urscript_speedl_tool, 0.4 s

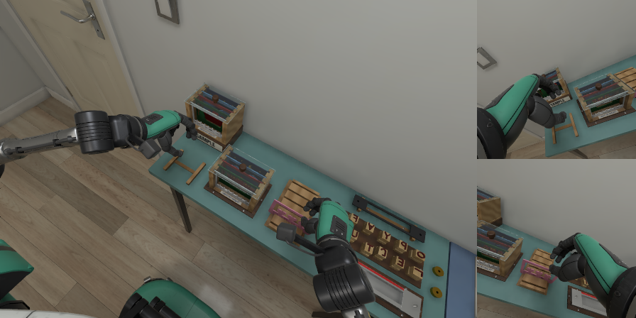R 210 512 181, -8 93 35, 55 -25 80, 10, tips 15 35 124, 24 59 125, 6 59 125, -10 41 66, -21 39 59. L -94 485 350, 33 94 8, -45 23 -86, 38, tips 15 -20 124, 24 -74 126, 7 -73 125, -10 -41 66, -22 -40 59. Base. Camera 726, 7 84 54, 100 -9 0

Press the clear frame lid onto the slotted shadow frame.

speedl(in_tool([0.000, 0.000, 0.000, 0.00, 0.00, 0.00]), a=5) # right
rq_move(229) # right
set_thumb([0.000, 0.000, 0.000]) # right
set_index([0.000, 0.000, 0.000]) # right
set_middle([0.000, 0.000, 0.000]) # right
set_ring([0.000, 0.000, 0.000]) # right
set_little([0.000, 0.000, 0.000]) # right
speedl(in_tool([-0.025, 0.015, -0.019, 0.01, -0.01, 0.00]), a=5) # left
rq_move(153) # left
set_thumb([0.000, 0.000, 0.000]) # left
set_index([0.000, 0.000, 0.000]) # left
set_middle([0.000, 0.000, 0.000]) # left
set_ring([0.000, 0.000, 0.000]) # left
set_little([0.000, 0.000, 0.000]) # left
set_base([0.000, 0.000, 0.000])
